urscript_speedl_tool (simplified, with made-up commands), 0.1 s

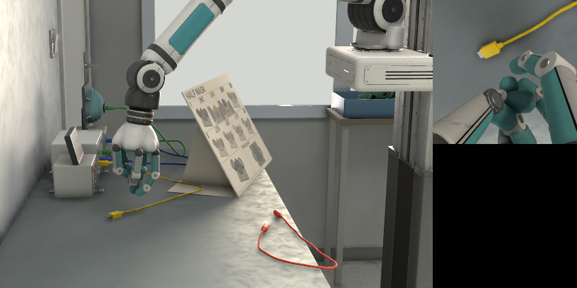R -192 448 1529, -15 98 -10, 79 5 -62, 27, tips 0 31 91, 21 -7 147, 13 18 146, 9 -6 126, 18 3 107. Base. Camera 515, 0 22 98, 100 -1 0

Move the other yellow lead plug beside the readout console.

speedl(in_tool([-0.007, -0.019, 0.029, -0.02, 0.00, -0.13]), a=5)
rq_move(207)
set_thumb([0.000, 0.000, 0.000])
set_index([0.000, 0.000, 0.000])
set_middle([0.000, 0.000, 0.000])
set_ring([0.000, 0.000, 0.000])
set_little([0.000, 0.000, 0.000])
set_base([0.000, 0.000, 0.00])
